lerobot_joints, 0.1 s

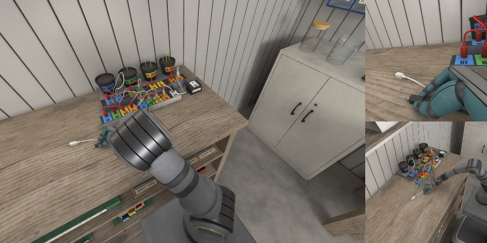R joints -44 31 -39 120 -58 -54 112, 502 221 10, -3 82 -56, 100 4 0, 2, tips 14 27 104, 14 46 105, 5 37 60. Torso joints 480. Base. Head -30 49. Camera 7 119 569, 57 -34 -75, -51 -86 0
{"j1.pos": -44.4, "j2.pos": 31.5, "j3.pos": -38.8, "j4.pos": 120.2, "j5.pos": -57.8, "j6.pos": -54.2, "j7.pos": 112.2, "grip.pos": 2, "thumb_x.pos": 13.6, "thumb_y.pos": 27.4, "thumb_z.pos": 104.2, "index_x.pos": 13.7, "index_y.pos": 46.3, "index_z.pos": 105.3, "middle_x.pos": 5.0, "middle_y.pos": 37.0, "middle_z.pos": 59.6, "t1.pos": 479.7, "forward.pos": 0.0, "left.pos": 0.0, "turn_left.pos": 0.0, "pan.pos": -30.5, "tilt.pos": 48.7}

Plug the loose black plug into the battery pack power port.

{"j1.pos": -45.6, "j2.pos": 30.6, "j3.pos": -40.1, "j4.pos": 120.2, "j5.pos": -58.7, "j6.pos": -53.9, "j7.pos": 113.4, "grip.pos": 0, "thumb_x.pos": 13.5, "thumb_y.pos": 36.3, "thumb_z.pos": 101.3, "index_x.pos": 14.9, "index_y.pos": 38.3, "index_z.pos": 102.3, "middle_x.pos": 5.0, "middle_y.pos": 37.0, "middle_z.pos": 56.9, "t1.pos": 479.7, "forward.pos": 0.0, "left.pos": -0.1, "turn_left.pos": 0.0, "pan.pos": -30.4, "tilt.pos": 48.7}
